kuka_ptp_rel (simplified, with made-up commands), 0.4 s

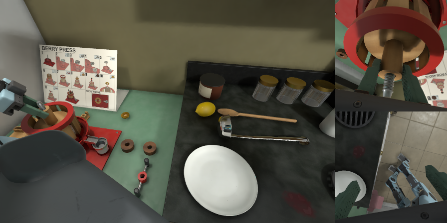R joints 139 58 -75 117 -57 115 -72, 349 -276 1226, 1 0 -100, -64 -76 -1, 110. L joints -35 51 79 110 -85 88 -38, 259 612 1005, 46 -19 -87, 39 92 0, 35. Torso joints 450. Base. Head 33 43. Camera 158 45 1370, 61 40 -68, 54 -84 0

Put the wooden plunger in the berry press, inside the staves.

L: PTP_REL {A1 0.61, A2 -1.82, A3 -5.21, A4 -0.50, A5 -2.24, A6 -4.04, A7 -2.43}
L: GRIP(0.0)
